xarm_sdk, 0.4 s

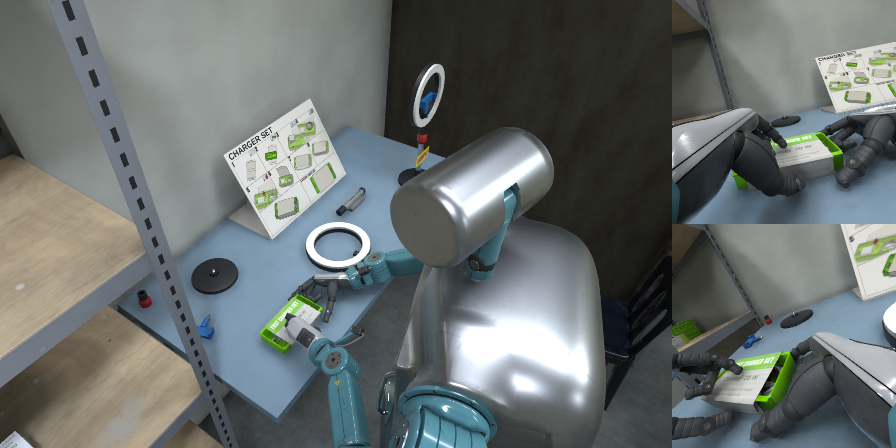R 421 -235 10, 25 89 -39, 96 -27 0, 72, tips 15 -12 123, 16 106 123, 6 44 74. L 410 -164 31, 32 -60 -73, -90 3 -43, 30, tips 15 -15 124, 15 -78 125, 7 -44 74. Base. Camera 71 495 1037, 26 -70 -67, -94 -33 -1
right.set_servo_cartesian([421.1, -234.9, 9.9, 179.8, -67.3, 74.6])
right.set_gripper_position(637)
right.move_thumb(15.3, -12.2, 122.7)
right.move_index(15.8, 105.7, 123.4)
right.move_middle(6.1, 43.7, 74.0)
left.set_servo_cartesian([410.5, -163.6, 31.4, -149.6, -32.5, -109.4])
left.set_gripper_position(270)
left.move_thumb(14.8, -15.3, 124.2)
left.move_index(15.0, -77.9, 124.9)
left.move_middle(6.6, -43.5, 74.3)
base.move(0.0, 0.0, 0.0)

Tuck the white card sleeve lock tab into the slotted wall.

right.set_servo_cartesian([415.0, -260.2, 54.8, 179.7, -67.3, 74.6])
right.move_thumb(14.4, -12.6, 122.9)
right.move_index(15.8, 105.8, 123.4)
right.move_middle(6.1, 43.3, 73.6)
left.set_servo_cartesian([393.8, -131.6, 85.1, -155.7, -35.7, -104.3])
left.set_gripper_position(573)
left.move_thumb(15.2, 9.5, 123.8)
left.move_index(15.4, -101.3, 125.0)
left.move_middle(6.6, -43.5, 74.4)
